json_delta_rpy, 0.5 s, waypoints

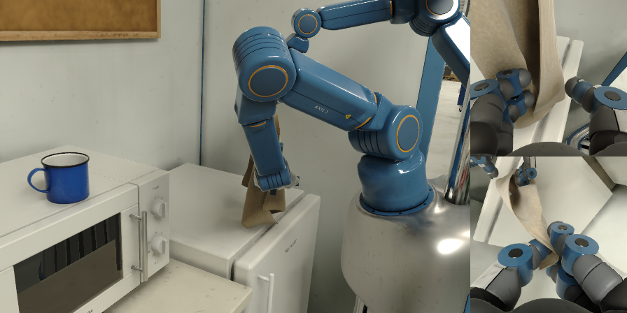R 358 310 1222, 18 30 -94, 24 91 34, 0, tips 0 -6 116, 17 8 119, -19 3 117. L 300 298 1011, 83 -38 -41, -42 -91 0, 35, tips 0 30 116, 15 -28 117, -15 -28 117. Camera -715 722 1426, 91 -27 -31, -27 -96 5

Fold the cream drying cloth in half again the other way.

{"right": {"position": {"x": 0.1, "y": 0.1, "z": 0.0}, "thumb": {"thumb_x": 0.0, "thumb_y": 15.3, "thumb_z": -11.8}, "index": {"index_x": -1.0, "index_y": -15.2, "index_z": -8.5}, "middle": {"middle_x": 4.0, "middle_y": -10.2, "middle_z": -6.5}}, "left": {"position": {"x": 13.5, "y": -17.5, "z": -13.1}, "thumb": {"thumb_x": 0.0, "thumb_y": -0.4, "thumb_z": -0.5}, "index": {"index_x": 0.0, "index_y": -0.1, "index_z": 0.0}, "middle": {"middle_x": 0.0, "middle_y": 0.2, "middle_z": -0.1}}}
